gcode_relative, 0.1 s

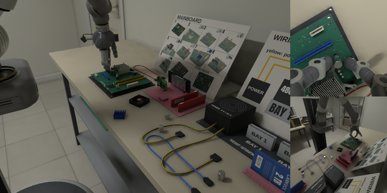R 502 223 60, 9 14 -99, 48 86 17, 21, tips 0 -24 176, 30 106 171, 0 21 178, -30 101 174. Camera 143 -760 434, 44 76 -47, 86 -51 -2

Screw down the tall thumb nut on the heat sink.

G91 G1 X-0.4 Y-0.2 Z0.0 A0.0 B0.1 C10.0 S10.3
